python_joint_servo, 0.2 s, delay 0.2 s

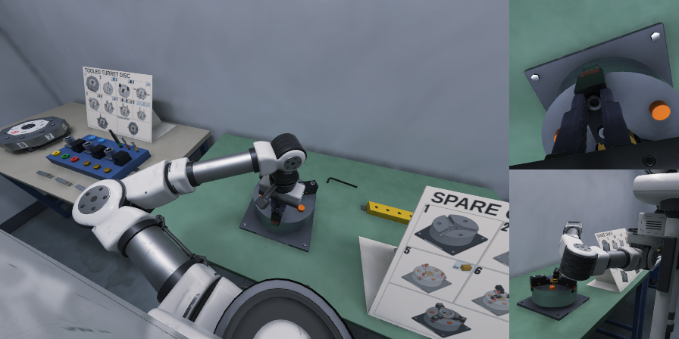R joints -82 94 74 139 76 97 -53, 542 64 163, 1 0 -100, 10 100 0, 15. Torso joints 668. Base. Camera 247 29 614, 67 25 -70, 35 -94 0
arm.servo_j([-1.428, 1.634, 1.298, 2.424, 1.330, 1.694, -0.924])
arm.gripper.move(0.015)
torso.move(0.668)
base.move(0.000, 0.000, 0.000)

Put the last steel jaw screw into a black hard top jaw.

arm.servo_j([-1.431, 1.636, 1.305, 2.416, 1.326, 1.686, 0.030])
arm.gripper.move(0.000)
